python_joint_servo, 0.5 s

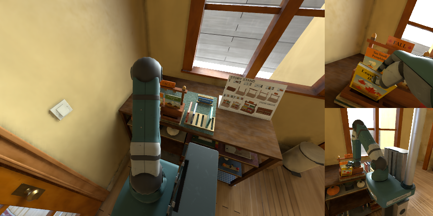R joints 71 35 136 -59 27, 257 -490 176, 43 -42 -80, -7 -90 43, 2, tips 15 34 124, 16 58 125, 7 45 62. Torso joints 736. Base. Head -70 47. Camera -33 98 843, 23 -64 -73, -94 -34 0
arm.servo_j([1.242, 0.612, 2.367, -1.022, 0.467])
arm.gripper.move(0.002)
arm.move_thumb(0.015, 0.034, 0.124)
arm.move_index(0.016, 0.058, 0.125)
arm.move_middle(0.007, 0.045, 0.062)
torso.move(0.736)
base.move(0.000, 0.000, 0.000)
head.move(-1.220, 0.820)

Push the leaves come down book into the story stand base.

arm.servo_j([1.260, 0.548, 2.270, -0.694, 0.472])
arm.gripper.move(0.000)
arm.move_thumb(0.016, 0.047, 0.120)
arm.move_index(0.018, 0.045, 0.120)
